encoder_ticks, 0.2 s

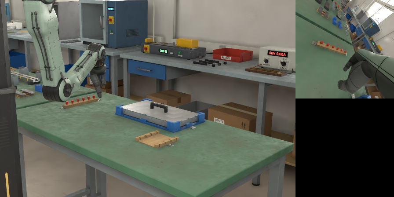R joints -34 7 108 13 -80 -36, 488 332 97, 15 -8 -98, 38 93 -2, 22, tips 19 27 149, 20 84 150, 8 52 90, -13 48 80. Torso joints 751. Base. Camera -479 -1552 624, 54 80 -26, 83 -56 0
1665,2130,3278,2193,1135,1639,22,19,27,149,20,84,150,8,52,90,-13,48,80,751,0,0,2048

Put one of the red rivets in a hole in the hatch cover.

1604,2140,3261,2221,1136,1587,14,20,35,148,21,76,149,8,52,88,-13,48,78,751,0,0,2048
